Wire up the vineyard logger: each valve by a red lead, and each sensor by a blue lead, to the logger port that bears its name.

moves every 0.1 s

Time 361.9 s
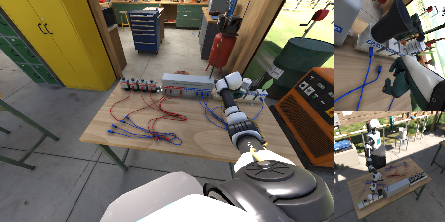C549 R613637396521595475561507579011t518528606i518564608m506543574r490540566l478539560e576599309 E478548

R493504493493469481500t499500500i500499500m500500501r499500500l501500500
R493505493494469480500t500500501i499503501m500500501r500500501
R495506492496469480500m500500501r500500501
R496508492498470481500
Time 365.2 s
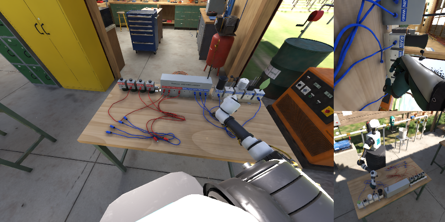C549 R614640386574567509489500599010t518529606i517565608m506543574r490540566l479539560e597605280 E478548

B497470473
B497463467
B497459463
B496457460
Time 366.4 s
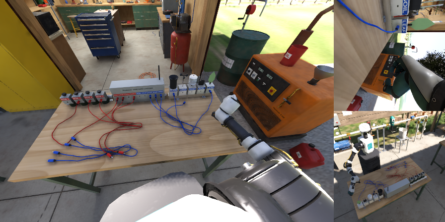C549 R612640385574567509488500599010t518529606i517565608m506543574r490540566l479539560e595605279 E478548

hold
hold
hold
hold
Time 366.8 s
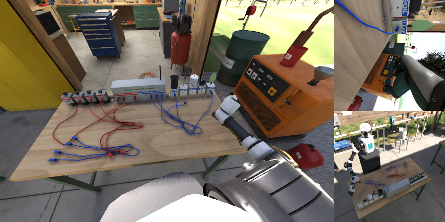C549 R613640386574567509489500599010t518529606i517565608m506543574r490540566l479539560e597605279 E478548

hold
hold
hold
hold
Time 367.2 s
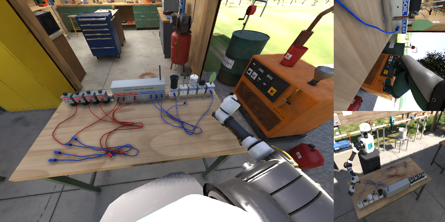C549 R613640386574567509489500599010t518529606i517565608m506543574r490540566l479539560e597605279 E478548

hold
R487498502500498500500
R473497505500496501500
R456496508500493502500
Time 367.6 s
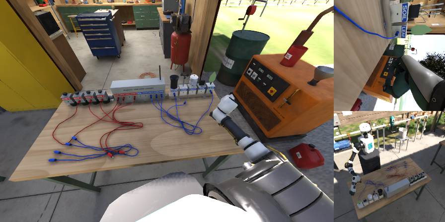C549 R607640387573568511485500599010t518529606i517565608m506543574r490540566l479539560e594608280 E478548

R447496510500490502500
R441496510499487503500
R439496511499484504500
R439496511499482504500
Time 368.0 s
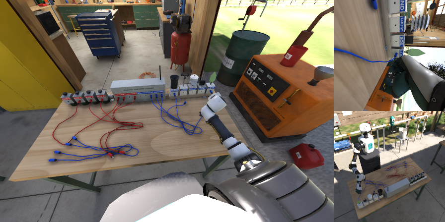C549 R585639391567571523468500595010t518529606i517565608m506543574r490540566l479539560e582616282 E478548

R440496511498480504500
R442496510498480505500
R443496510497479505500
R445497509497478505500
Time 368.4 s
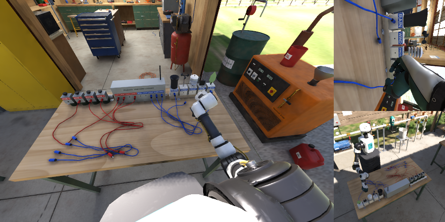C549 R562639396555575537444500583010t518529606i517565608m506543574r490540566l479539560e570621284 E478548

R447496510497476505500
R448496510496475505500
R452498510496475504500
R456502510495476504500
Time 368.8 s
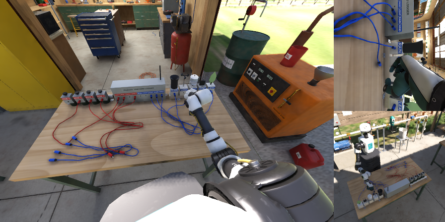C549 R543639400537580548420500560010t518529606i517565608m506543574r490540566l479539560e562621289 E478548

R463506510496478503500
R475511509497484503500
R485515508498490502500
R494511505499495501500
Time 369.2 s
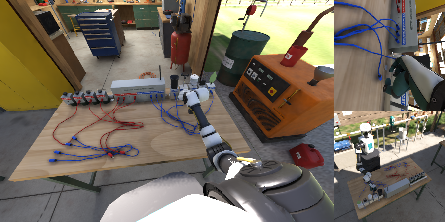C549 R533644404525583550410500544010t518529606i517565608m506543574r490540566l479539560e557620295 E478548

hold
hold
hold
hold
R501505503498499501500
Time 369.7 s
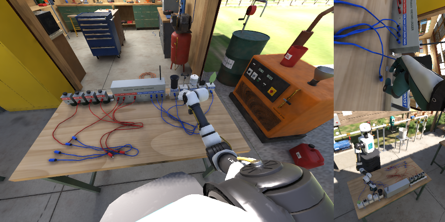C549 R533644404524583551410500543010t518529606i517565608m506543574r490540566l479539560e557619295 E478548

R503512507497498501500
R505517510496497502500
R505517509497497502500
R503515507498498501500
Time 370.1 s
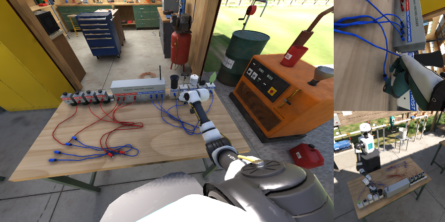C549 R535651408520586547408500540010t518529606i517565608m506543574r490540566l479539560e557617299 E478548

R501514504
R500510501
R500507499
hold
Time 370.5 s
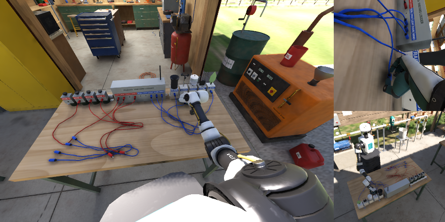C549 R535656409520586547408500539010t518529606i517565608m506543574r490540566l479539560e556616300 E478548

hold
hold
Rt500505500i501495500
hold
Ri501495500
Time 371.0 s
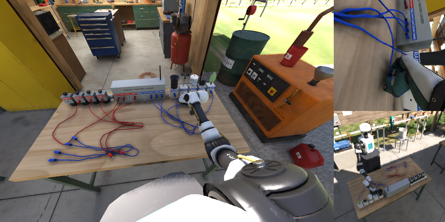C549 R535656409520586547408500539005t518533606i518561608m506543574r490540566l479539560e555616300 E478548

Ri500495500
Rt500497500i500499500
Rt501503497i501495497m500500499r500500499l500500499
Rt501511493i502490493m500500497r500500497l500500497
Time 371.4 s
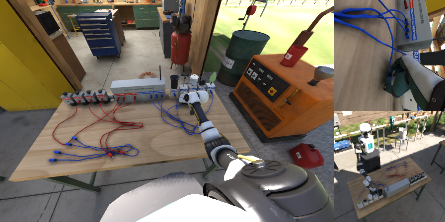C549 R535656409520586547408500539004t518532606i519559608m506543574r490540566l479539560e555616300 E478548

Rt502516491i503486491
Rt501514493m500500497r500500497l501500497
Rt501513495i502487494m500500497r500500497l501501497
Rt501508498i502491497m500500497
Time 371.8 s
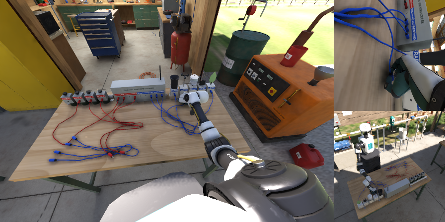C549 R535656409520586547408500539000t518535604i520557607m506543570r490540562l479539556e555616300 E478548

R499497499t501505499i500494498m500500497r500500497l500500498
R499494499m500500497r500500497l500500498
R499490499i499494496m500500497l500500498
R500485499t501506497m500500497r500501498l500501498
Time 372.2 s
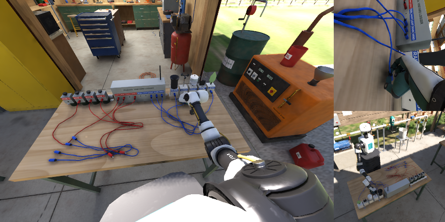C549 R535654409520586547408500539001t518534606i519557608m506543566r490540559l479540553e556616300 E478548

R500482499
R500483499m500501498r500501499l500501499
hold
R499495499r499501499l500501499
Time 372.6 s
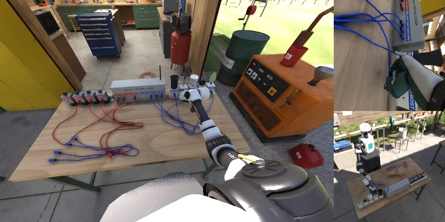C549 R535649409520586547408500539001t518535606i519558608m506544564r491541557l478541552e557616301 E478548

hold
hold
R506491493501497500500m500501499r500502499
R513484487503493499500
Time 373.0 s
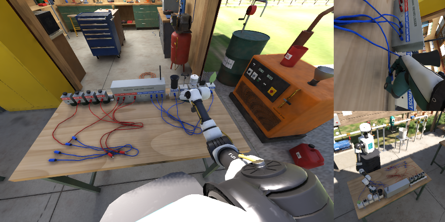C549 R536648408519586548407500537002t518535606i519558608m506545563r490543556l478542551e558616300 E478548

R524482478506487498500
R530486473509482497500t501507497i502492496
R533490471511478497500t501509496i502491495
R529491473512476498500t501510495i502489494
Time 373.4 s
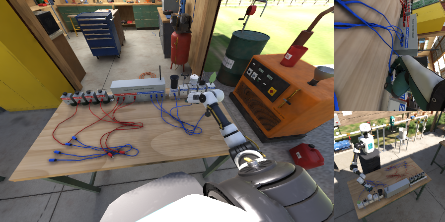C549 R547643399509578561401500514002t518535605i520557608m506545562r490543556l478542551e579612292 E478548

R519493481512476500500t501512494i501488492
R505496493512477500500t502513493i502487491
R485500513510480501500t503515493i500486491
R468503530508484501500t503512495i498488493
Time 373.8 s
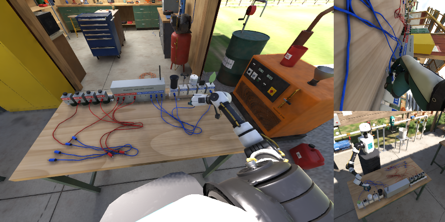C549 R546642400490568572401500486001t518535605i519557607m506545562r490543556l478542551e590605291 E478548

R460504540505490501500t502508497i502492496
R464505541503494500500t501506498i501493496
R475503534t501508497i501492495
R485501525t501510496i501490494
